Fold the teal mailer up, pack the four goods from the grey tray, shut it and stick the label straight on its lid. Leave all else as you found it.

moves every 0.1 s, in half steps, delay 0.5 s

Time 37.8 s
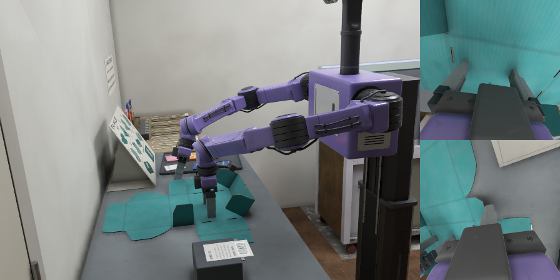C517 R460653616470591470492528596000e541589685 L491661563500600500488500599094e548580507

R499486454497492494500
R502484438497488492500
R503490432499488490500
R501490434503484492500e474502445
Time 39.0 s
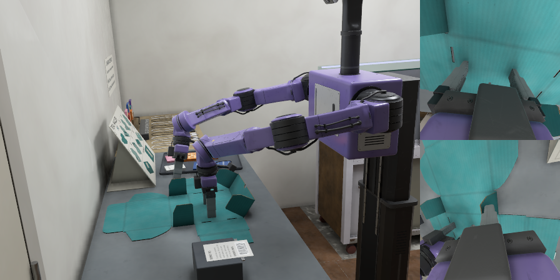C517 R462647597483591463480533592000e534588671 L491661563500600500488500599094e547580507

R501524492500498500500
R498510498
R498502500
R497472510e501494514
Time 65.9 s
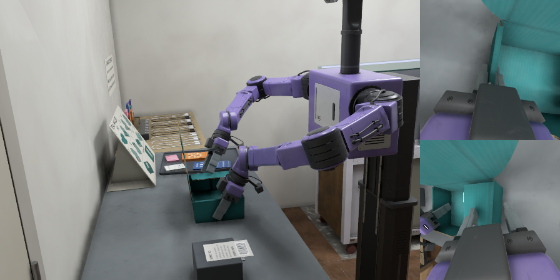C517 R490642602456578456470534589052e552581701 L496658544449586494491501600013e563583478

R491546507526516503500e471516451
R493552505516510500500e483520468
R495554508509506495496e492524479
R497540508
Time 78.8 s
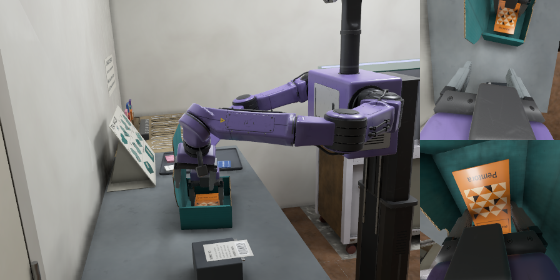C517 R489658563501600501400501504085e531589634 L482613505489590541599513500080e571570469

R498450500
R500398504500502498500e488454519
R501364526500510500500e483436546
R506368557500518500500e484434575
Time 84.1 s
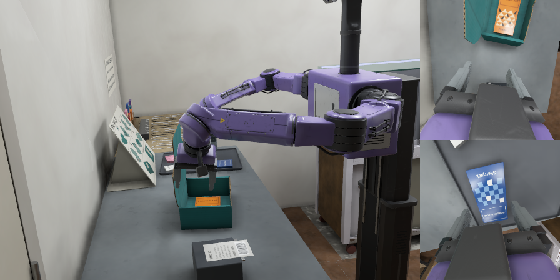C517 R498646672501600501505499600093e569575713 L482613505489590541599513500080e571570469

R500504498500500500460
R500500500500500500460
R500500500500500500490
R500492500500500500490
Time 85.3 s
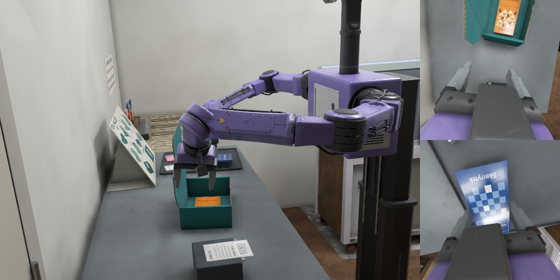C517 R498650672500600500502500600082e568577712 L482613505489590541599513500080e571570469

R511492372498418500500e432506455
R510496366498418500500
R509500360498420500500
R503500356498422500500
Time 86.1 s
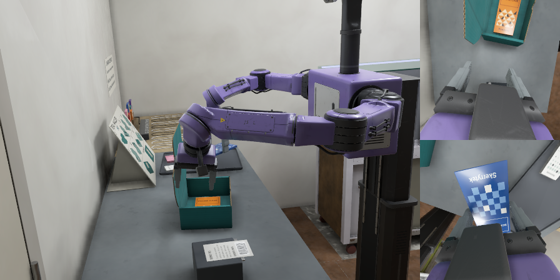C517 R502632638501600501424500565082e555573704 L483613505489590541599513500080e571570469

R468504350498470502500e446512366
R466506350498472502500e458512361
R465510352498476502500e469512352
R465514356498480502500e484518349
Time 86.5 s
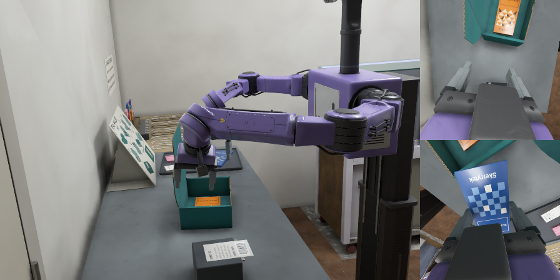C517 R500633612502600501405501530082e541573688 L483613505489590541599513500080e571570469

R467518374500486502500e498520363
R472522401
R482518440
R491510473
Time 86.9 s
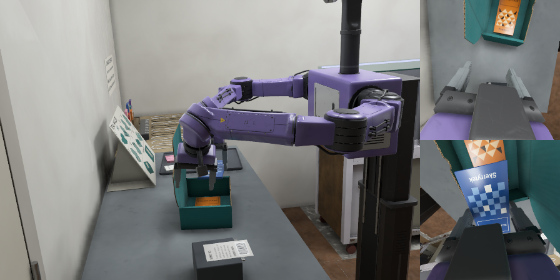C517 R495634586502600501401502511082e531575664 L482613505489590541599513500080e571570469

hold
hold
hold
hold
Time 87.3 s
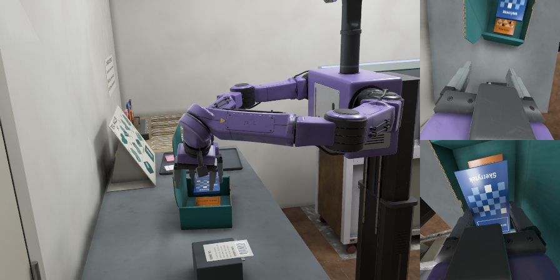C517 R490637564502600502400502503082e529578639 L482613505489590541599513500080e571570469

hold
R500542502
R502582502e505542494
R502602500e509554493
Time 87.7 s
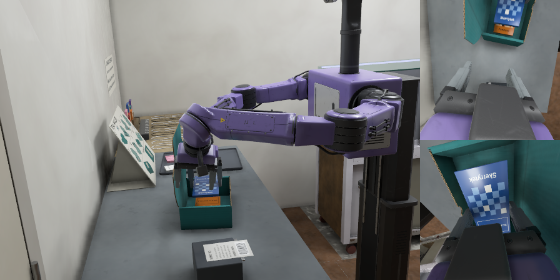C517 R489638563501600501400501503082e530579635 L483613505489590541599513500080e571570469

R502590500
R502564500
R502540500
R500518500
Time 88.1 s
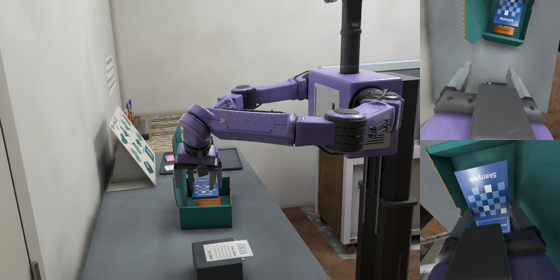C517 R489642563501600501400501504082e530579635 L483613505489590541599513500080e571570469

R502508502500500500511
hold
R500504500
R500500500498500500500
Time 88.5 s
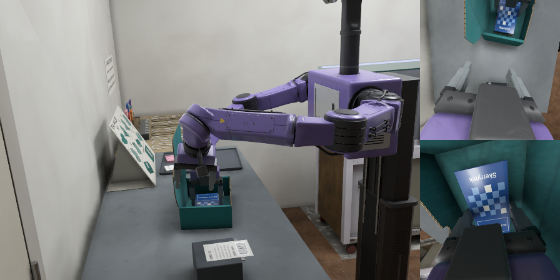C517 R490656563501600501400501503082e531587634 L482613505489590541599513500080e571570469

R502490500
R500444502
R499394508500504500475e490450523
R502374540500512500500e486442559
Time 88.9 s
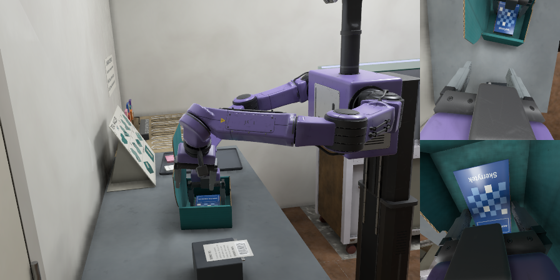C517 R490658563501600501400501503094e531588633 L482613505489590541599513500080e571570469

R508386581500522500500
R513424624500532502500
R517456649498538502500e508468652
R517480663498542500500e525480660
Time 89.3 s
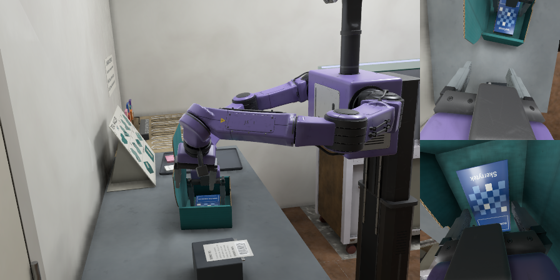C517 R490653563501600500400501504094e531587634 L483613505489590541599513500080e571570469

R515488664498544500500e538488651
R503490663498546500500e550488638
R487494662500550500500e556494620
R459498657500556500500e552496594
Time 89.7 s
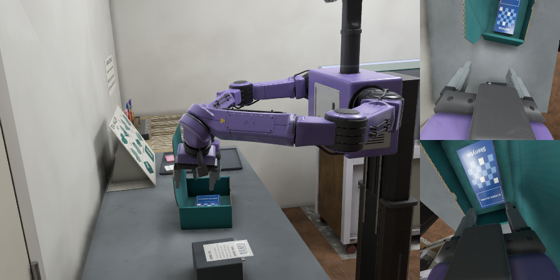C517 R491635577499600500402499517069e529577649 L483613505489590541599513500080e571570469

R434502650498560500500e543500569
R417504642498562502500e531502548
R407506637498562502500e521502528
R406510633500562504500e512502515
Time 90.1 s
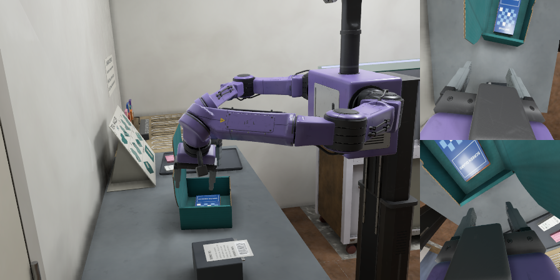C517 R492633605498600498409499543069e534574676 L482613505489590541599513500080e571570469

R408518633500560504500e502508502
R410536629498556504500e495514493
R417554624498550504500e490524485
R429560605500540504500e484528476
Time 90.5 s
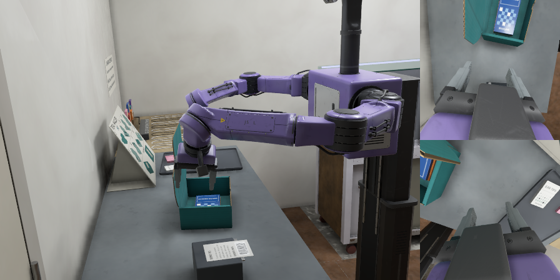C517 R481633631496600497430499572069e542574690 L483613505489590541599513500080e571570469

R443556582500530504500
R466538551502518502500
hold
R495506506502502502500
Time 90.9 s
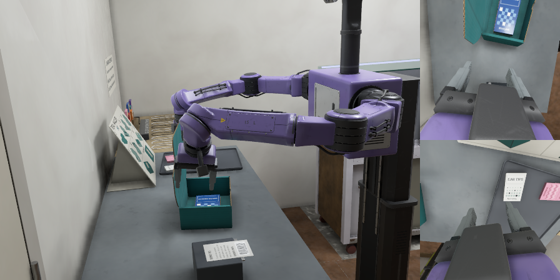C517 R464637653494600497460500591069e543575691 L483613505488590541599513500080e571570469

hold
hold
R500532500500498500500
R500562502500496500500
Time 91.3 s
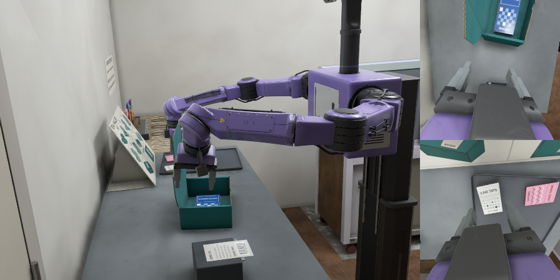C517 R455646667493600498476500597069e540579687 L482613505489590541599513500080e571570469

R502578502
R500568500
R500544500
R500520500500500502460
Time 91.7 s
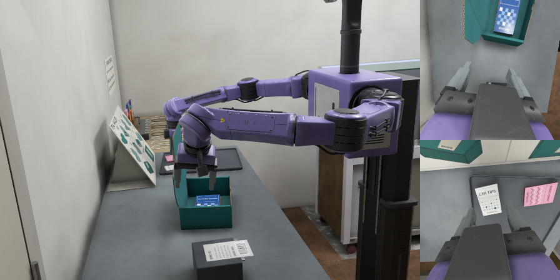C517 R455647667492600499476499597069e540580687 L483613505489590541599513500080e571570469

R502504500500500500460
R502500500500500500460
R500500500500500500490
R500492500500500500490
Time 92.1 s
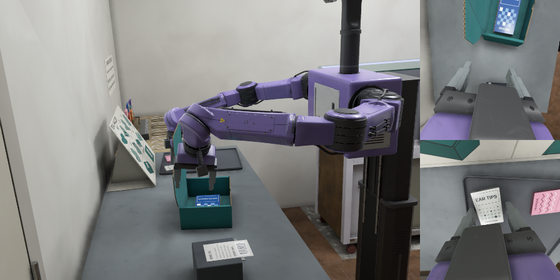C517 R455659668493600499475500597069e539584684 L482613505489590541599513500080e571570469

R500450498500500500490e508484515
R505402494e511466525
R524374478500504500500e520452540
R549378457500508500500
R574404431500512500500
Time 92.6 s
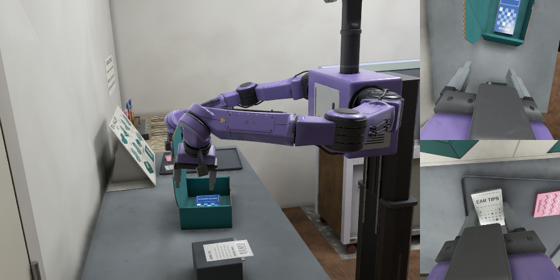C517 R455660668493600499475499597056e539585684 L483613505489590541599513500080e571570469

R590432413500514498500
R597462398498516498500e523478529
R598482390498516496500e514488516
R597494384498516498500e502492502
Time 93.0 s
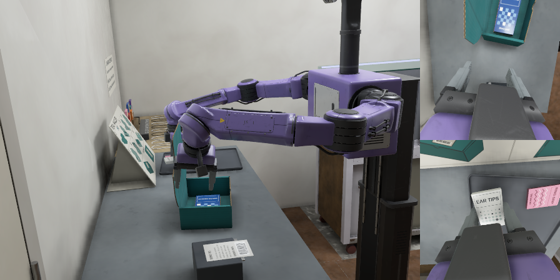C517 R456647666492600499475499597056e541580688 L482613505489590541599513500080e571570469

R597498382500516498500e493488491
R591500377500514498500e482484478
R582500372500514498500e470484463
R561502364498512498500e454486439
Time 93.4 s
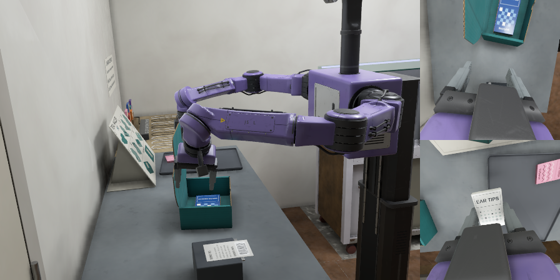C517 R470633653491600500483499599056e547573696 L483613505489590541599513500080e571570470

R537504357498512498500e444488418
R514506353498510500500e439490395
R498506351500508500500e442494381
R488508350500506502500e448502368
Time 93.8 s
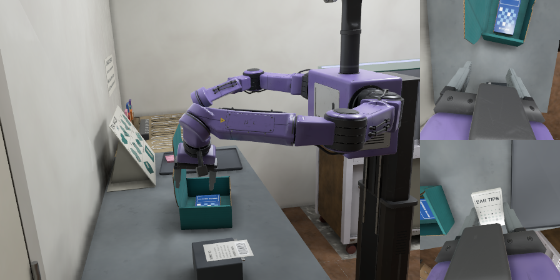C517 R486633633491600500493499600056e546571695 L483613505489590541599513500080e571570469

R483514353500506502500e460510367
R481520373e472518380
R480522399
R486516438
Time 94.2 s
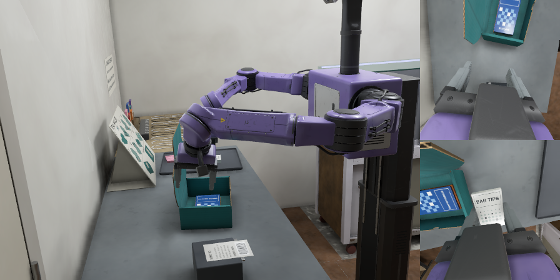C517 R494633609493600501500499600056e537568682 L483613505489590541599513500080e571570469

hold
R497504494
hold
hold
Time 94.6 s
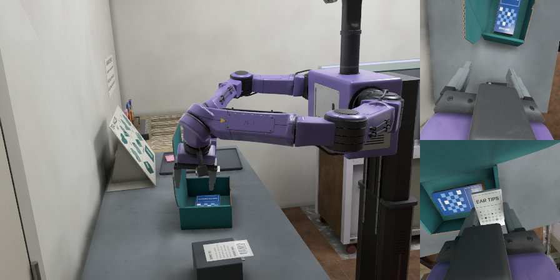C517 R492635584493600502504498600056e530569659 L482613505489590541599513500080e571570469

R500538498
R500572496e499540492 Le500498500
R502590496
R500580498
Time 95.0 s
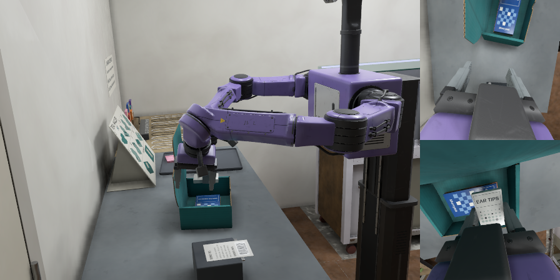C517 R490638576492600501504499600056e529571651 L482613505489590541599513500080e571570469

R500556498
R500536498
hold
R500508500500502500514
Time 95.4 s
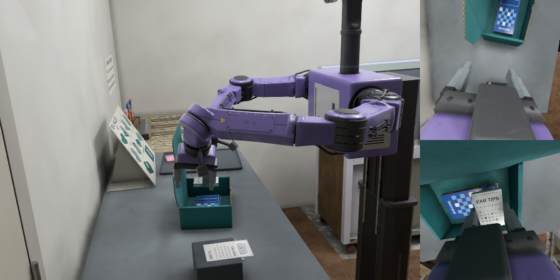C517 R490643575492600501504499600056e529574650 L483613505489590541599513500080e571570469

R500504500500502500500
R500504500
hold
R500494502
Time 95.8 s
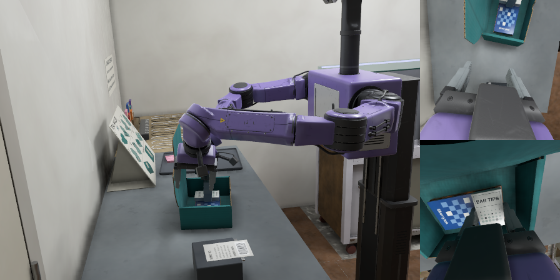C517 R490654575492600501504499600056e529579648 L482613505489590541599513500080e571570469

R500446504e499474510
R501396514500498502524e499450528 Le500498500
R505380551499496506500e505440569
R514400598499492510500e516448612
R518436637499490512500e533466646
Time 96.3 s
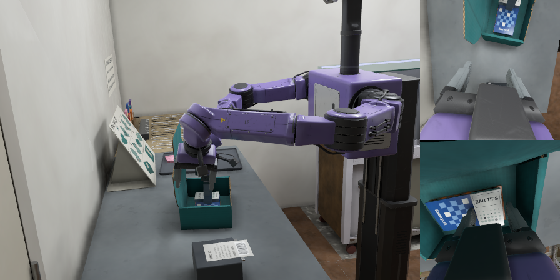C517 R490655575492600501504500600069e529580648 L483613505489590541599513500080e571570469

R517464659499490512500e551482660
R509482666501490512500e566498656
R495490666501490512500e576508641
R475496662501490512500e578514619
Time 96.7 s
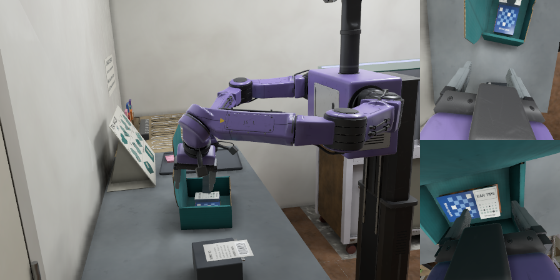C517 R490642577491600500503500600094e529573653 L482613505489590541599513500080e571569469

R455500660501492510500e580516603
R443502659501492510500e574518582
R435502658501492510500
R433502656501492510500
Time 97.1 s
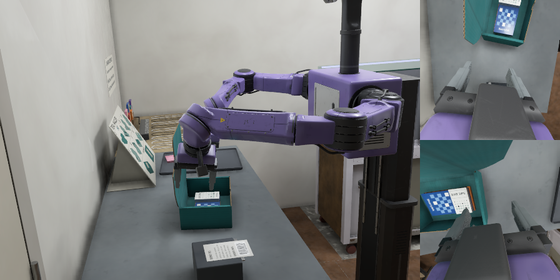C517 R493633603483598498498501600094e536569680 L482613505489590541599513500080e571569469

R433502656501492510500
R435502654499492512500
R433504654499494512500e537512528
R432508652499494512500e525512515
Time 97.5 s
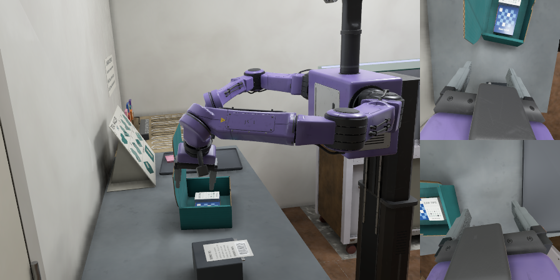C517 R486633630476597497492501600094e550572699 L483613505489590541599513500080e572569469

R428514649501492512500e508516505 Le500500500
R423532643501492512500
R420548630501492512500
R424554609501494510500
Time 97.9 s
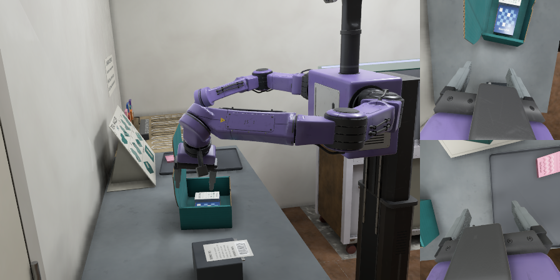C517 R474633657470595495486501599094e559573707 L483613505489590541599513500080e572569469

R437550584501496510500
R459532550
hold
R494502503
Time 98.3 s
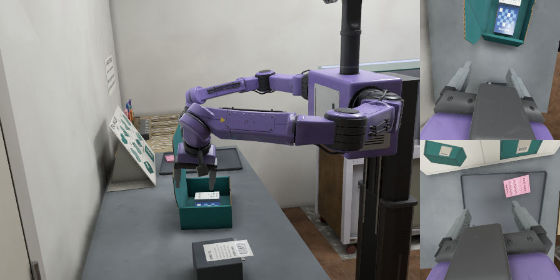C517 R461636683465593493482501598094e562576709 L483613505488590541599513500080e572569469

hold
hold
hold
hold
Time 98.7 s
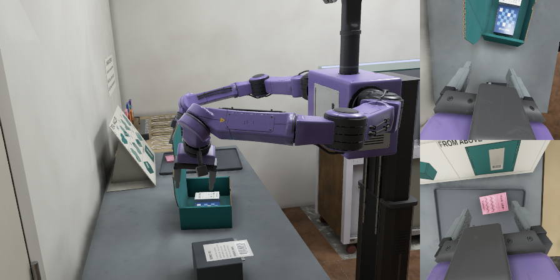C517 R450645700460591491478500598094e555579703 L482613505489591541599513500080e572569469

R500532500
R502562500
R502578500
R500568502e493532487
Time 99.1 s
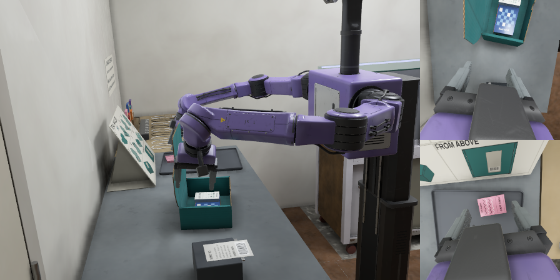C517 R449645700459591492479500598094e554579703 L483613505489590541599513500080e571569469

R500544500e495524491
R502520500500500500460
R502504500500500500460
R500500500500500500460
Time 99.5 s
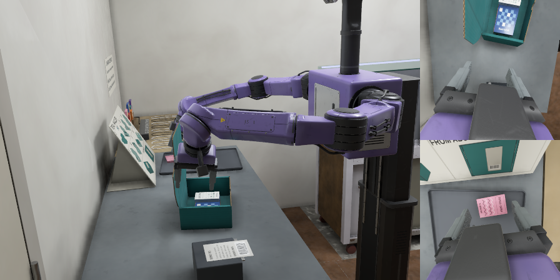C517 R449650700459591492479500598094e553581702 L483613505489590541599513500080e571569469

R500500500500500500490
R500492500500500500490 L500500500
R500446498500498500490
R507398493500494500500
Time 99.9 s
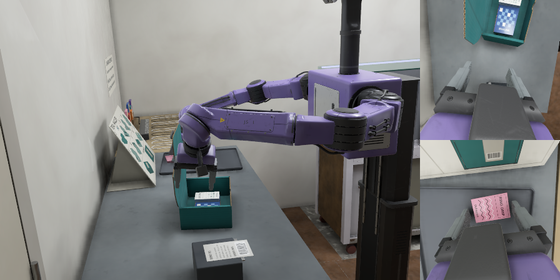C517 R449659700460591492479500598093e552585700 L482613505489590541599513500080e572569469

R533374475500480500500
R563382452500462500500
R584412424498446500500
R593442401498440498500
